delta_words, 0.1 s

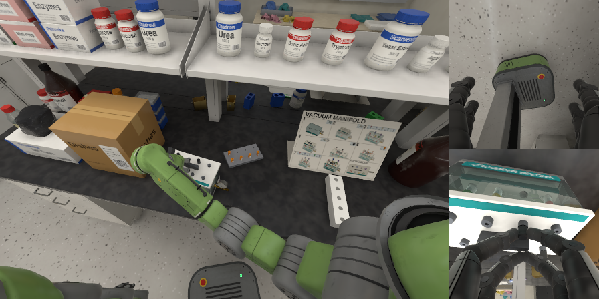R -183 611 401, 10 86 49, -99 3 16, 8, tips 18 -13 146, 18 11 145, -18 4 145, -18 -6 145. L -438 990 -72, 29 96 -3, 12 0 99, 126, tips 18 74 147, 18 -74 147, -18 -74 147, -18 74 147. Base. Head -8 51. Camera 1684, 0 78 62, 100 0 0

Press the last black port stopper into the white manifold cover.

R right 0 tipaway 0 open 2t500499500i500501500m500501500r500499500 L right 0 tipaway 0r500500500 B500500500
